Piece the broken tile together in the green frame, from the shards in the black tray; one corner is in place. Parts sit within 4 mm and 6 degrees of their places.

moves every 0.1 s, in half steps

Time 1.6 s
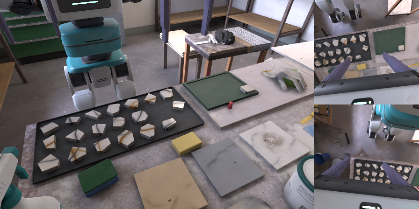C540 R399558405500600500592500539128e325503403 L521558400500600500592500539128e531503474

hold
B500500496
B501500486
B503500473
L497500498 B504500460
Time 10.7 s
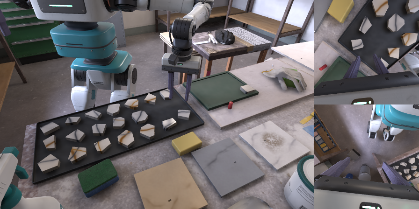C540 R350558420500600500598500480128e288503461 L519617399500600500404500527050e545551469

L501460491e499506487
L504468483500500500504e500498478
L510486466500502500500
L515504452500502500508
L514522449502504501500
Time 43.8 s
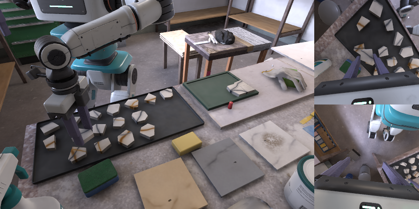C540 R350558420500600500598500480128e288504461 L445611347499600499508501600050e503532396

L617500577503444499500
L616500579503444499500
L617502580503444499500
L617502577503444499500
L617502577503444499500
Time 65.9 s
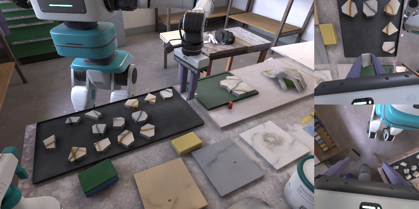C540 R350558420500600500598500480128e288503461 L529612396499600500449500586038e546546470

L629504530501508498500e495508540
L627506529499508497500e496508528
L618508525499508497500e497506515
L603510522499506497500e499500504
L578510516499504497500
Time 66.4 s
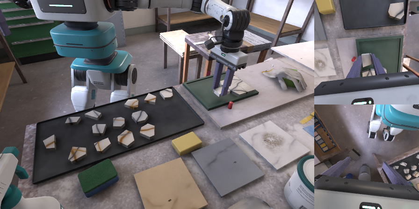C540 R350558420500600500598500480128e288503461 L561614404499600500454500589038e545547477

L556510510499504497500
L531506504
L515504503
hold
hold
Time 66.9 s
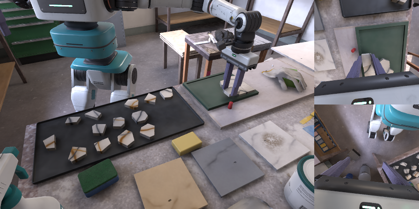C540 R350558420500600500598500480128e288503461 L570616406500600500456500590038e545547477

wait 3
L498502499
L498506499
L497510501
L497510501
L500508500
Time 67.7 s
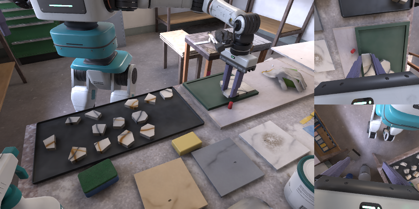C540 R350558420500600500598500480128e288503461 L569618406500600500456500590038e545547477

L504508501
L504508501e501506496
L502510501e501508496
L502508501
L502506501
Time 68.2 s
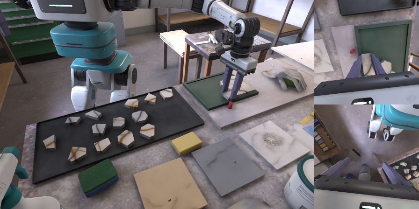C540 R350558420500600500598500480128e288503461 L570620406500600500456500590038e545548477

L500506500500498500510
L500504500502500501506
hold
L500504500500500500500
hold
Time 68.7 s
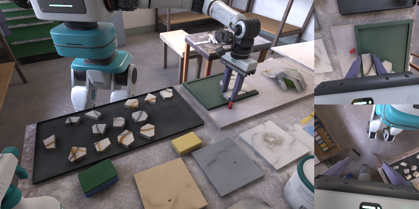C540 R350558420500600500598500480128e288503461 L570621406500600500456500590044e545547476

hold
hold
hold
L500484500
L498466499
L492460497500498500500
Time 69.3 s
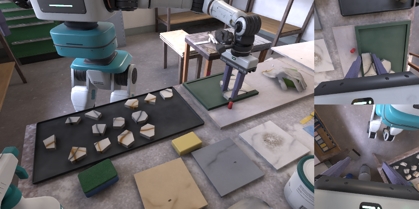C540 R350558420500600500598500480128e288503461 L570618406500600500456500590044e545547477

L477464495500494500514
L445472485500488500500e500502500
L414482474500480500527e501504491
L388490467500474500500e502502482
L371498463500470500529e504496469
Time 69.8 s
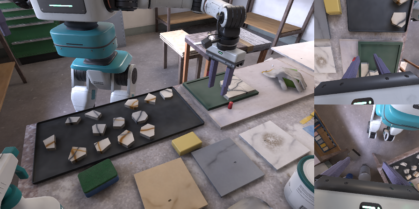C540 R350558420500600500598500480128e288503461 L556611401500600500445501584054e545547476

L365500461502468501500e506492458
L365500461501468503500e506486444
L365502461499468502500e502486432
L365504461499468502500
L366506459499468502500
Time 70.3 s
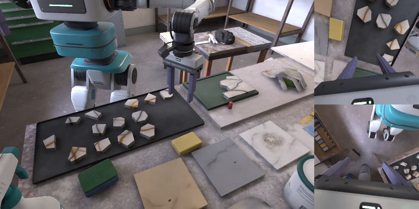C540 R350558420500600500598500480128e288503461 L519611391501600500423501564073e546543459

L367514462501470503500
L377520464501472503500
L394524468499474502500
L418526475499480502500
L442524483498486503500
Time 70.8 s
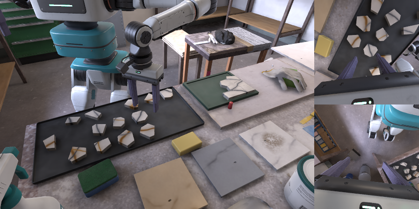C540 R349558420500600500598500480128e288503461 L487615382501600500409501542073e539537432

L466516490498492503500
L484508495499496502500
L495504497
hold
hold
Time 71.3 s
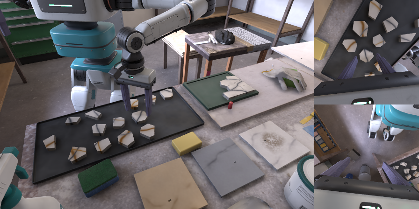C540 R350558420500600500598500480128e288503461 L480619380500600500407500537073e537537428

hold
hold
L499510502
L499520502
L501524503
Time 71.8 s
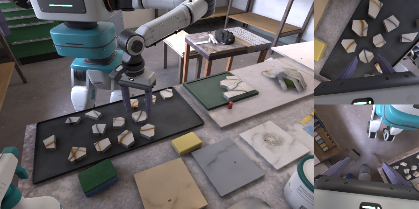C540 R350558420500600500598500480128e288503461 L480621381500600500407500537073e537538428

L500522500
L500516500
L500510500
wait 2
L500500500500500500483
hold
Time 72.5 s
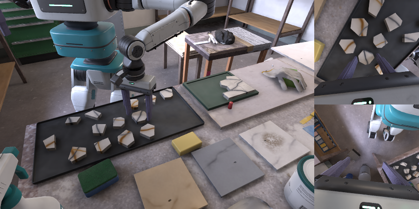C540 R350558420500600500598500480128e288503461 L480625381500600500407500537073e536539427

hold
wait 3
L500500500500500500495
hold
hold
L500478500
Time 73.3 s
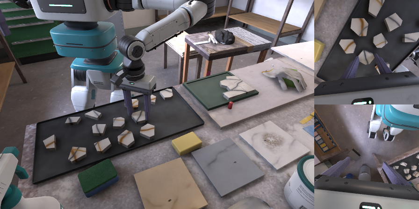C540 R350558420500600500598500480128e288503461 L480624381500600500407500537061e536539427

L502458501
L508448503500496500500
L521450509500490500500
L552460520500476500500
L583476533500460500500
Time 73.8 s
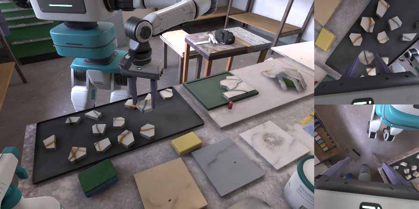C540 R349558420500600500598500480128e288503461 L486613383500600499404500528061e540538435

L606488546502448501500
L620496551501442498500e524530619
L626500552501438498500e514536620
L628500553501438498500e504530610
L627500555501438498500e495522598
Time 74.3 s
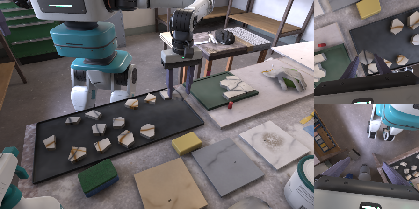C540 R350558420500600500598500480128e288503461 L521611398499600499405499468061e546545467

L627502555501438498500e489522582
L626504552501440498500e487518571
L624506551501442498500e487512556
L615510547501446498500e489510538
L601510540501452498500e492504526
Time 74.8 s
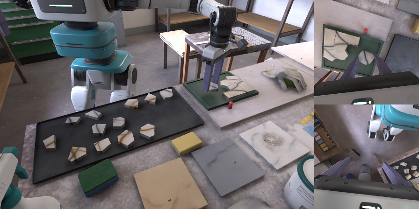C540 R350558420500600500598500480128e288503461 L551613411499600500432499427061e543550485

L577512529499462497500e496502514
L554510519499472497500e497504508
L533506512501484498500
L516504505501494498500
L504502501
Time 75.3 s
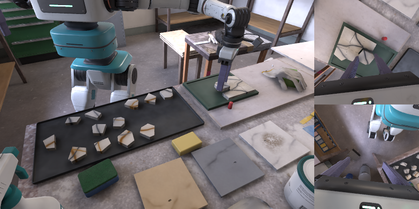C540 R350558420500600500598500480128e288503461 L565615416500600500451500413061e542551487

hold
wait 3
L500502500
L500506500
L500508500
L500510500
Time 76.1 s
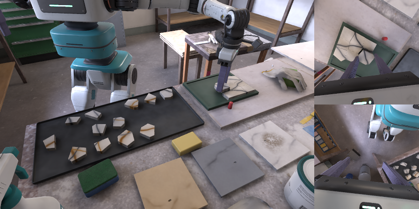C540 R350558420500600500598500480128e288503461 L565616416500600500450500413061e542551487

L502510501
L504508501
L506508499
L506506499
L503504499500500500510
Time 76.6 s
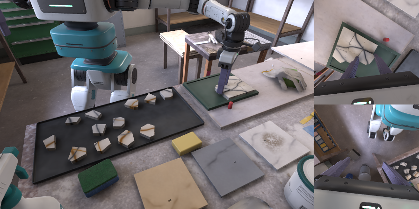C540 R350558420500600500598500480128e288503461 L566619416500600500450500413061e542551487

L500502500500500500506
L500500500
hold
hold
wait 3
L500486500
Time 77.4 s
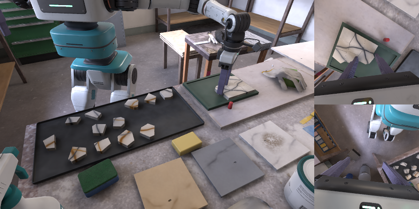C540 R350558420500600500598500480128e288503461 L566619416500600500450500413067e542551487

L499474502
L490468501
L475468498500502500497e498504503
L444476494500504500500e497508505
L410484491500504500500e496506509
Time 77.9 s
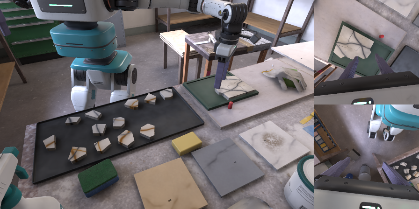C540 R350558420500600500598500480128e288503461 L560611415500600500449500414067e542551488

L382492489500506500500e498500506
L367498487501508503497e503498492
L361502485501508503500e507500478
L358504486501508503500e511496462
L358508486501508503500e515492445
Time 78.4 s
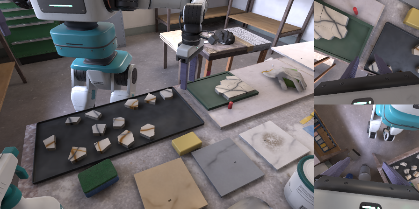C540 R350558420500600500598500480128e288503461 L528611412501600500444501417061e543550485

L361514485501508503500e519482428
L372520487501506503500e516480415
L387526490501506503500
L413526490
L437522494501504503500
